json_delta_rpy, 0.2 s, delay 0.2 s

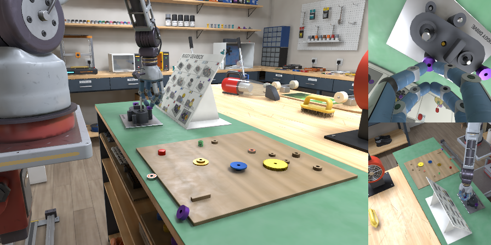R 605 459 77, 6 7 -100, -52 86 3, 7, tips 18 -10 147, 18 12 147, -18 7 146, -18 -6 147. Base. Camera 288 -566 289, 39 88 -27, 91 -41 0

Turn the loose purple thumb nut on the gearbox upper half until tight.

{"arm": {"position": {"x": 0.0, "y": -3.6, "z": -0.2}, "rotation": {"roll": 0.0, "pitch": 0.1, "yaw": -11.8}, "grip": 0.00, "middle": {"middle_x": 0.0, "middle_y": 0.0, "middle_z": 1.0}}}
